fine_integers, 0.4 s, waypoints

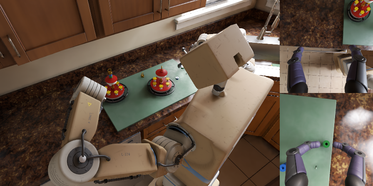R 484 -535 35, 46 -10 -88, -21 -98 0, 30, tips 0 -23 130, 0 23 131. L 407 349 294, 46 -8 -88, -17 -98 0, 126, tips 0 75 146, 0 -74 147. Base. Camera -127 521 917, 52 -49 -70, -72 -70 -4
48430,-53477,3533,29843,-3105,7404,3009,0,-2344,12971,0,2324,13071,40741,34937,29444,29968,-2635,7515,12610,0,7456,14602,0,-7403,14656,0,0,0

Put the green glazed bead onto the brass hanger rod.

48359,-53437,1300,29846,-3102,7398,3009,0,-2297,12921,0,2260,13020,40751,34935,29445,29962,-2633,7517,12610,0,7456,14602,0,-7402,14656,4,3,2
